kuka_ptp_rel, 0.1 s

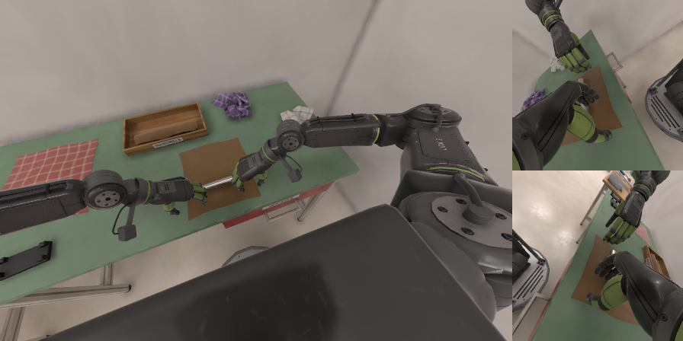R joints 66 56 -88 123 83 -46 -23, 338 -96 914, 0 3 -100, 9 100 3, 44, tips 15 18 125, 21 76 125, 4 76 125, -13 77 121, -27 78 109. L joints 95 53 -124 124 90 -27 -21, 334 106 914, 0 -3 -100, -11 99 -3, 70, tips 15 -4 124, 21 -89 126, 4 -89 125, -12 -88 122, -28 -83 109. Torso joints 473. Base. Head -20 58. Camera 88 -24 1427, 50 -18 -85, -34 -94 0

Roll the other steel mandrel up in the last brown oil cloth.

R: PTP_REL {A1 -0.08, A2 -0.20, A3 -0.27, A4 -0.08, A5 -0.37, A6 0.24, A7 0.22}
R: GRIP(43.6)
L: PTP_REL {A1 -0.20, A2 -0.13, A3 -0.09, A4 0.03, A5 -0.59, A6 0.18, A7 0.47}
L: GRIP(48.6)
L: SET_thumb({thumb_x 0.0, thumb_y -3.6, thumb_z 0.0})
L: SET_index({index_x -0.1, index_y 2.3, index_z -0.1})
L: SET_middle({middle_x 0.0, middle_y 4.0, middle_z 0.1})
L: SET_ring({ring_x 0.0, ring_y 3.3, ring_z 0.0})
L: SET_little({little_x -0.1, little_y 3.4, little_z 0.0})
